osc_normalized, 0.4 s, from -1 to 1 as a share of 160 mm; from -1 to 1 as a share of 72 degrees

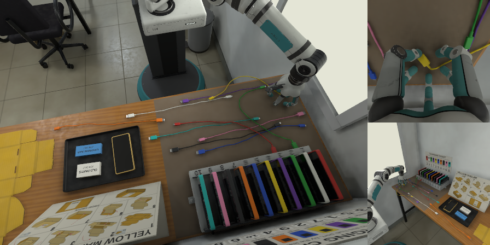R 633 455 839, -5 7 -100, -62 78 9, 56, tips 0 -37 147, 35 -12 147, 21 29 147, -21 29 147, -34 -11 147. Base. Camera 981 -56 1599, -38 6 -92, 20 98 -2

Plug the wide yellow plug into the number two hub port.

[0.003, 0.003, -0.008, -0.016, -0.012, -0.013, 0.72, 0.000, 0.086, 0.002, -0.084, 0.028, 0.001, -0.050, -0.070, 0.000, 0.053, -0.070, -0.001, 0.085, 0.030, -0.001, 0.000, 0.000, 0.000]
